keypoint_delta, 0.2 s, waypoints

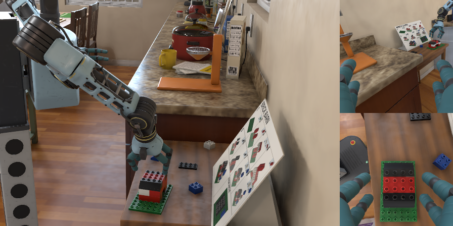R -39 573 1115, 10 88 45, 98 0 -21, 73, tips 18 -45 131, 19 45 131, -19 44 131, -19 -45 132. L -323 440 1843, 75 7 -65, -65 21 -73, 112, tips 19 66 131, 19 -66 131, -19 -66 131, -19 66 131. Base. Camera 682, 1 35 94, 100 -3 0

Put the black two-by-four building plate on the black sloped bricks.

R513499527504506487491506490t500504500i500497500m500497500r500504500 L500500500500501500500501500 B500500500
